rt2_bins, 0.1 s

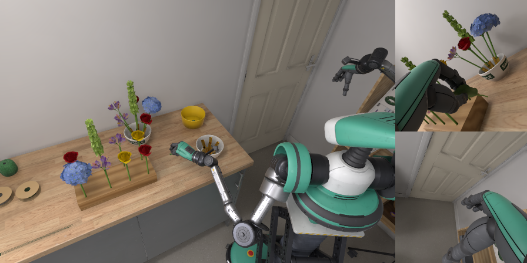R 437 -99 487, 0 0 -100, 100 0 0, 96, tips 15 -12 123, 21 106 124, 4 106 125, -13 107 122, -28 104 102. L 251 663 156, 28 61 -74, -43 -61 -66, 1, tips 15 -42 123, 23 -58 126, 5 -59 125, -10 -43 56, -22 -42 51. Base. Camera -568 565 1091, 72 -1 -69, 4 -100 5

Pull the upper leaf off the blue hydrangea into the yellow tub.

0 128 128 128 128 128 128 0 128 128 128 128 128 128 128 128 128 128 128 128 128 128 128 146 122 129 123 130 123 255 128 128 128 128 128 128 128 128 128 128 128 128 128 128 128 128 128 128
